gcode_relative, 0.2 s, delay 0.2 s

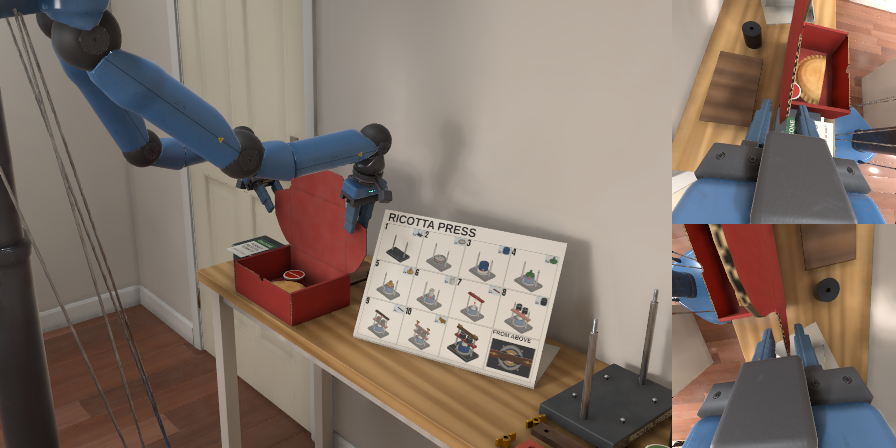R 649 -89 223, -7 27 -96, 97 25 0, 30. L 566 232 185, 18 -72 -67, -97 -25 0, 36. Base. Camera -60 -1593 841, 38 86 -35, 92 -40 -1

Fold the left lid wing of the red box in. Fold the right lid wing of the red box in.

T2 G91 G1 X0.0 Y0.0 Z0.0 A0.0 B0.0 C0.0 S29.8
